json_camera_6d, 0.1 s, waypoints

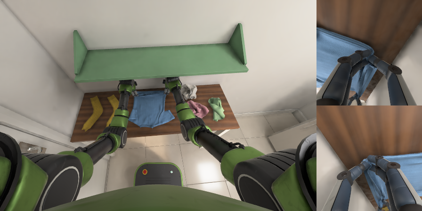R 64 -111 978, -14 52 84, -9 84 -54, 0, tips 0 -5 146, 12 4 147, -12 3 147. L -183 -92 967, 14 51 85, -25 -81 52, 0, tips 0 5 145, 12 -4 146, -12 -6 147. Base. Camera 1612, 0 -52 -85
{"right": {"position": [0.064, -0.111, 0.978], "rotation": [0.986, 0.152, 0.067, -0.092, 0.838, -0.538], "gripper": 0.000, "thumb": [0.000, -0.005, 0.146], "index": [0.012, 0.004, 0.147], "middle": [-0.012, 0.003, 0.147]}, "left": {"position": [-0.183, -0.092, 0.967], "rotation": [-0.958, 0.286, -0.015, -0.251, -0.813, 0.524], "gripper": 0.000, "thumb": [0.000, 0.005, 0.145], "index": [0.012, -0.004, 0.146], "middle": [-0.012, -0.006, 0.147]}, "base": [0.000, 0.000, 0.000]}

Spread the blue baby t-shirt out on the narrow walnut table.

{"right": {"position": [0.050, -0.116, 0.986], "rotation": [0.986, 0.152, 0.068, -0.095, 0.846, -0.525], "gripper": 0.000, "thumb": [0.000, 0.019, 0.131], "index": [0.012, -0.016, 0.136], "middle": [-0.012, -0.016, 0.136]}, "left": {"position": [-0.201, -0.089, 0.971], "rotation": [-0.957, 0.290, -0.018, -0.256, -0.814, 0.521], "gripper": 0.000, "thumb": [0.000, -0.018, 0.131], "index": [0.012, 0.013, 0.136], "middle": [-0.012, 0.015, 0.137]}, "base": [0.000, 0.000, 0.000]}
